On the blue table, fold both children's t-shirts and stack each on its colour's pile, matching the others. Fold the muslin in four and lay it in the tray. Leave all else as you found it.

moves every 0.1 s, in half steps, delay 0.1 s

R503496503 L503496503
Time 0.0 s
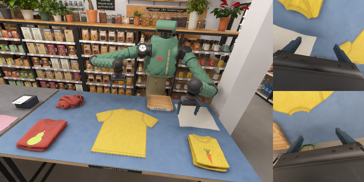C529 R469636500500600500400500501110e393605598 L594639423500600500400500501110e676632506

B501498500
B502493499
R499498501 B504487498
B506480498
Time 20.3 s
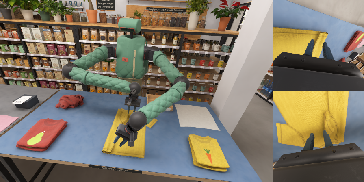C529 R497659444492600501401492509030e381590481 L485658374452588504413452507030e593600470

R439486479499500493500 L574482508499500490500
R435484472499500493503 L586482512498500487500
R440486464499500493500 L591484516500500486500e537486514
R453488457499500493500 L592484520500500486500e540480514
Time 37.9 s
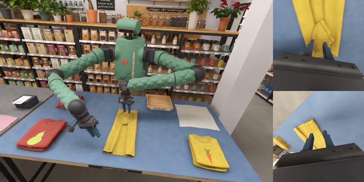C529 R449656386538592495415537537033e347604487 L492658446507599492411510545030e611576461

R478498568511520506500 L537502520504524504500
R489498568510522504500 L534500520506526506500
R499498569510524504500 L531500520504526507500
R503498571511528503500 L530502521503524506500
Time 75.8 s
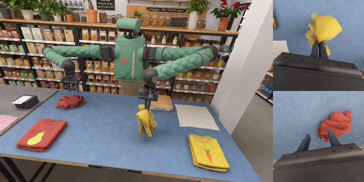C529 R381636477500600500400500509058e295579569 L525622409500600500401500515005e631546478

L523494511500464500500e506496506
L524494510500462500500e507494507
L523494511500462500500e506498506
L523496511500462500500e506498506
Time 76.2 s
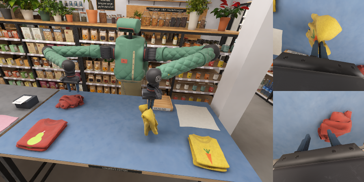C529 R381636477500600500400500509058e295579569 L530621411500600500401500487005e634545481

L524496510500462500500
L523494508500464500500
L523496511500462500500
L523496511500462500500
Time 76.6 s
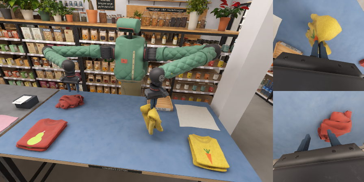C529 R381636477500600500400500509058e295579569 L534621413500600500409500460005e638545485

L523494511500464500500
L524494510500462500500e507496507
L524494510500462500500
L523494511500462500500
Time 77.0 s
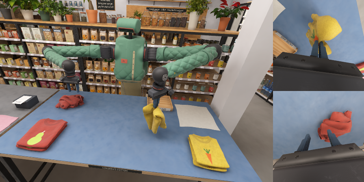C529 R381636477500600500400500509058e295579569 L539620415500600500424500436005e641544488

L523496511500462500500
L523496511500462500500
L523496511500462500500e504496507
L523496511499462499500
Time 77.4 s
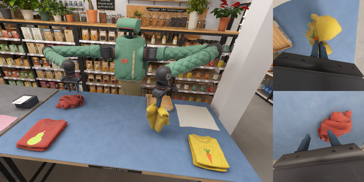C529 R381636477500600500400500509058e295579569 L543620417500600501445501417005e645544492

L523494511499464499500
L523494511500464500500
L520496508500466500500
L517496508500470500500
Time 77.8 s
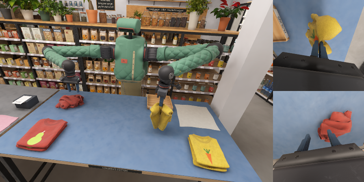C529 R381636477500600500400500509058e295579569 L547619419500600500466500406004e647543494

L516496507500476500500
L513496507499482501500
L509498506500488500500e497496497
L506498503500492500500
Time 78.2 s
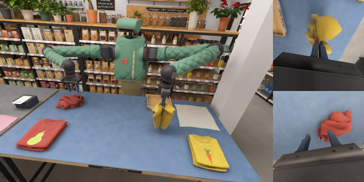C529 R381636477500600500400500509058e295579569 L550619420500600500484500401004e649544497

hold
hold
hold
hold
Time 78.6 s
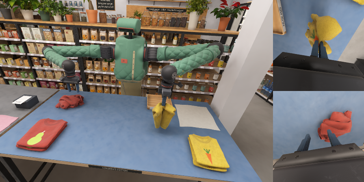C529 R381636477500600500400500509058e295579569 L551619420500600500488500401004e649543497

hold
hold
hold
hold
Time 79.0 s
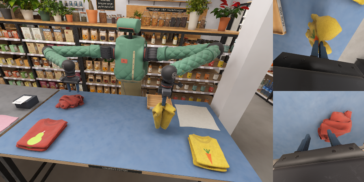C529 R382636477500600500400500509058e295579569 L551619420500600500488500401004e649543497

hold
hold
hold
hold
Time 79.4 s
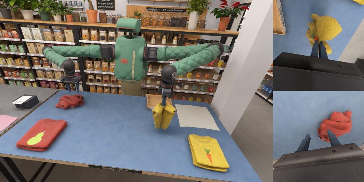C529 R382636477500600500400500509058e295579569 L551619420500600500487500401004e649543497

hold
hold
hold
hold
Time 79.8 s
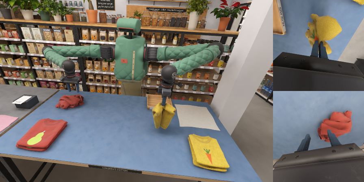C529 R382636477500600500400500509058e295579569 L551619420500600500487500401004e649543497

hold
hold
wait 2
L506496506
L510496507
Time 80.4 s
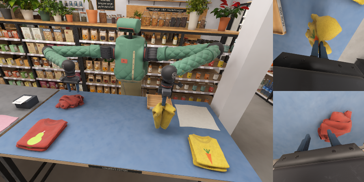C529 R382636477500600500400500509058e295579569 L551619420500600500487500401004e650543497

L517494508
L524492510
L533490512
L540490514
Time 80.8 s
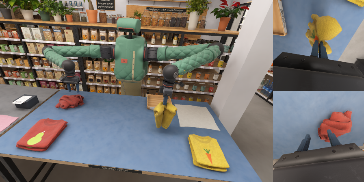C529 R381636477500600500400500509058e295579569 L555619421500600500488500401004e653545501

L548490514
L555488515e524510530
L562488514e526508534
L567488512e527514535
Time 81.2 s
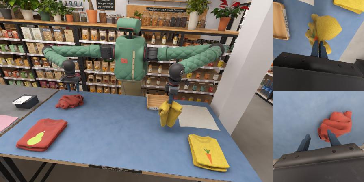C529 R382636477500600500400500509058e295579569 L565617424500600500487500401004e660547510

L568490508e526518534
L567490507e521518530
L567492507e520514531
L566492504
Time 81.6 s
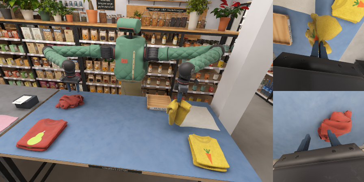C529 R382636477500600500400500509058e295579569 L578615425500600500487500401004e665550517

L566492501
L566494501
L569496498
L572498495e511512520
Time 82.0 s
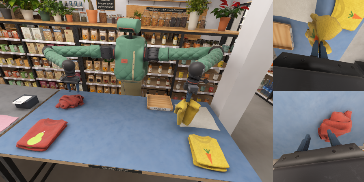C529 R382636477500600500400500509058e295579569 L593614426500600500487500401004e670555526

L576498488e510508518
L576498482e507508513
L573500477e501508501
L565500474e499502496
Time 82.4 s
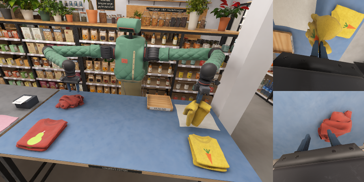C529 R382636477500600500400500509058e295579569 L611615422500600500487500401004e674559533

L551502471
L535504467
L517514460
L508524452
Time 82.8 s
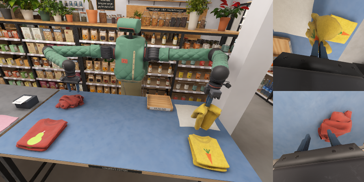C529 R382636477500600500400500509058e295579569 L621616415500600500487500401004e673559530

L502534446
L501540445e470488442
L497542446e466486438
L494540449
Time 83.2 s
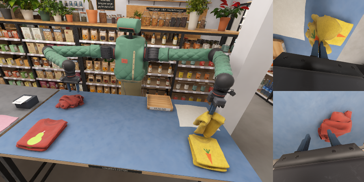C529 R382636477500600500400500509058e295579569 L622625403500600501488501401004e668556519

L493538451
L491538452
L491540452
L491540452
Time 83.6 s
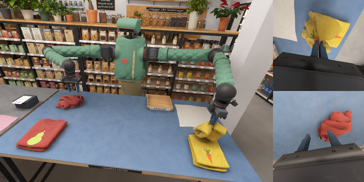C529 R382636477500600500400500509058e295579569 L621633393500600501488501401004e663557511

L491538449e456504437
L491538449
L491538449
L493540451
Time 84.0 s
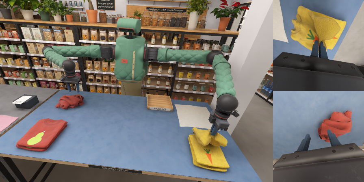C529 R382636477500600500400500509058e295579569 L619644380500600501487501401004e654559497

L494542452
L494542458
L495544462e453528445
L494542469e456526451
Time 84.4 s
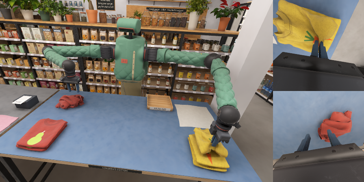C529 R382636477500600500400500509058e295579569 L617654370500600501488501401004e646564488

L498538484e467522465
L501532499
L500526508
L499520510
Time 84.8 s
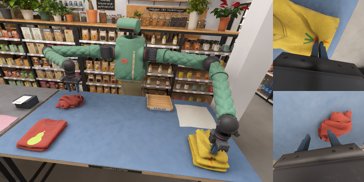C529 R382636477500600500400500509058e295579569 L617662367500600500488500401004e644567485

L500514508
L501510507
hold
hold
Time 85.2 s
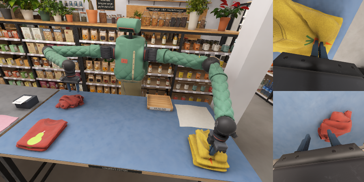C529 R382636477500600500400500509058e295579569 L617665367500600499487499401004e644568485

hold
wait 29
L501506499500500500510
L501506493500500500519
L500504492
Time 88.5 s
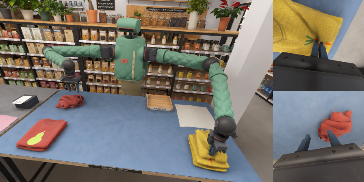C529 R382636477500600500400500509058e295579569 L617665367500600499487499401004e643568485

L499504490501500501523
L500502492
L500502494500500500509
L499500493
